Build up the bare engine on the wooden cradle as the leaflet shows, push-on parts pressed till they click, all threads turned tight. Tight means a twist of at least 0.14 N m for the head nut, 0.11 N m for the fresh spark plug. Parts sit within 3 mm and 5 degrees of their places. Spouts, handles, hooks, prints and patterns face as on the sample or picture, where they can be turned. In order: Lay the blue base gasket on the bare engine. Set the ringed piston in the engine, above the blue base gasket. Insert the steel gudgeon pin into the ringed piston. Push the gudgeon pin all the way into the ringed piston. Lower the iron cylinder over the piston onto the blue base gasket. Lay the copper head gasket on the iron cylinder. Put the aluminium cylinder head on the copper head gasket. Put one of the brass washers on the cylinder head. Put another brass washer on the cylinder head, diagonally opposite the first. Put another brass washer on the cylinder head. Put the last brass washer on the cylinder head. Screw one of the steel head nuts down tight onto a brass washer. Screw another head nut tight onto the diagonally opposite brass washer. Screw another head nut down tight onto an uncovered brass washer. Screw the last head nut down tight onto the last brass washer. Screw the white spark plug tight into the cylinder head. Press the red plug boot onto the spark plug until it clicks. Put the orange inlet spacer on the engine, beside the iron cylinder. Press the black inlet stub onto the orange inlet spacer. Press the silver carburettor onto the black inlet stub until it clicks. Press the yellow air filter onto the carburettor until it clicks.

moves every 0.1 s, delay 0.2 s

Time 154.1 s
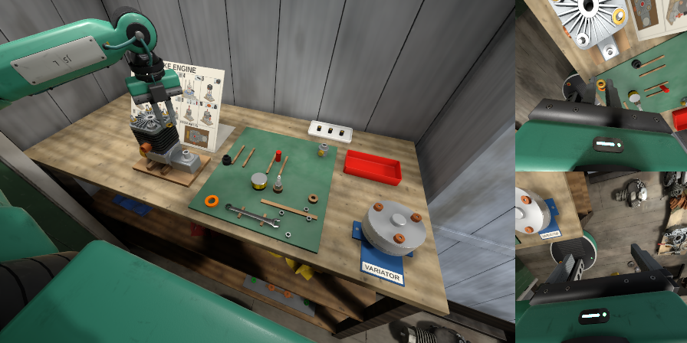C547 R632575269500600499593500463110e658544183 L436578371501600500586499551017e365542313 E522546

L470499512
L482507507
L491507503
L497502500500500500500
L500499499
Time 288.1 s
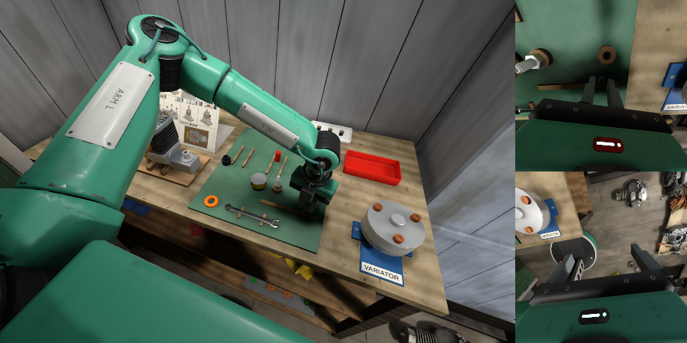C547 R631576269500600499593500463110e657544183 L537628335500600500583500444022e456531351 E522546

hold
hold
L499499499500500500478
hold
hold
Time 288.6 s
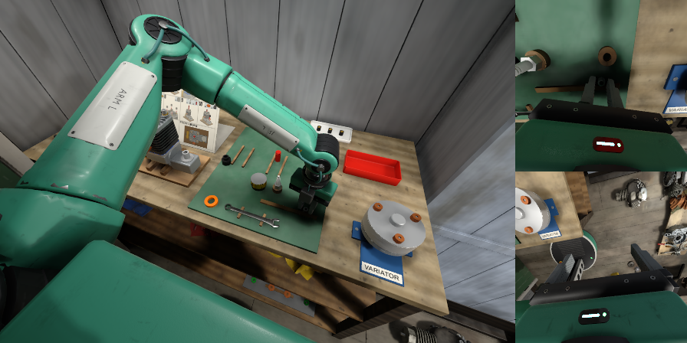C547 R631576269500600499593500463110e657544183 L537630335500600500583500445022e457531351 E522546

hold
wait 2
L498489499
L496477499500499500500
L487468503500493500500
L476465507500486500500
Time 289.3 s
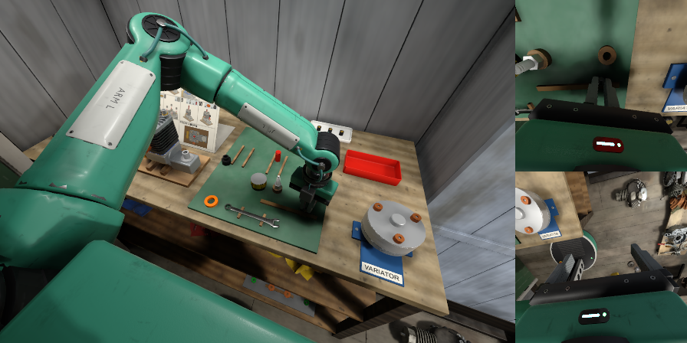C547 R631576269500600499593500463110e657544183 L537626335500600500583500445012e455528350 E522546

L466465512500482500500
L459467514500481500500
L456471515500481500500
L455473515500481500500e452486488
L454474516500481501500e452488486
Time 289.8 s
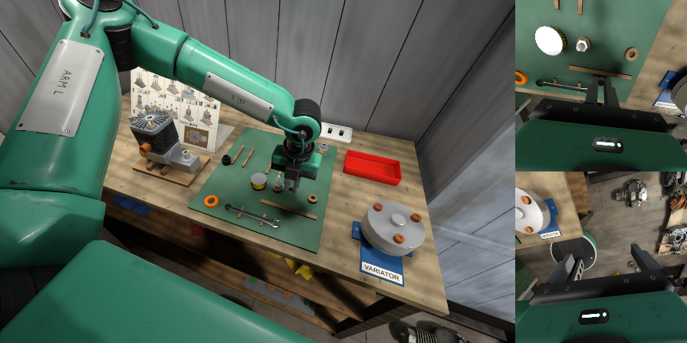C547 R631576269500600499593500463110e657544183 L520609341501600500596499472012e434519347 E522546

L454475516500481501500e452491484
L453476516500481500500e452495482
L453477516500481500500
L452478516500480501500
L453478517500480501500
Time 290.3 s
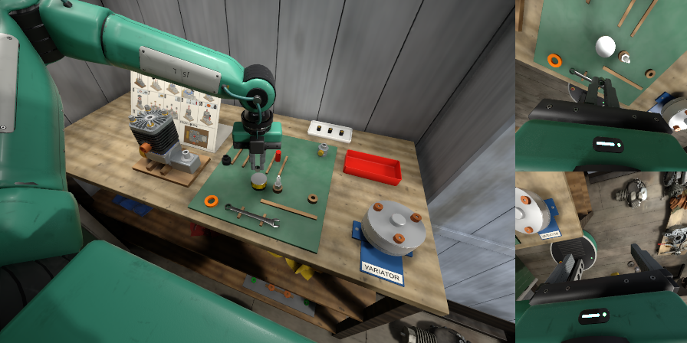C547 R632576269500600499593500463110e657544183 L496596349501600500600499506012e407514338 E522546

L453479517500481500500e455516481
L452479517500481500500e457521481
L451481517500481501500e462517479
L452480517500481501500
L452481516500481501500e468521480
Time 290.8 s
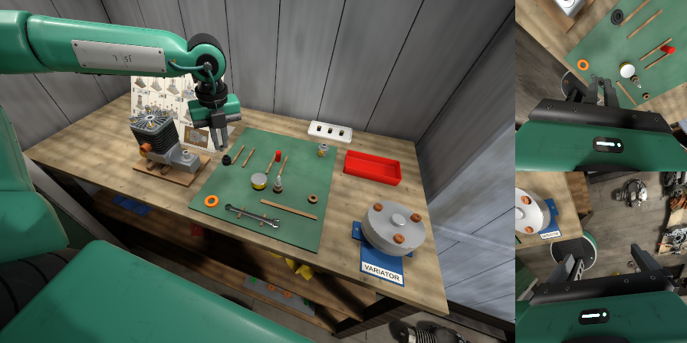C547 R632575269500600499593500463110e658544183 L472586358501600500591499540012e385521326 E522546

L452482517500480500500
L451484518500480500500
L451483518501481501500
L451485517501481501500
L451487517500481501500
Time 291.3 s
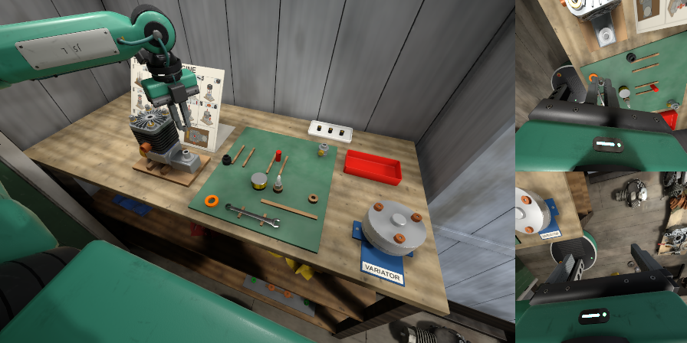C547 R632575269500600499593500463110e658544183 L447577367501600500572499569012e370532315 E522546

L452491517500481501500
L456495516500483501500e489510488
L467502512500487500500e492507491
L480507507501491500500
L491507503501495501500
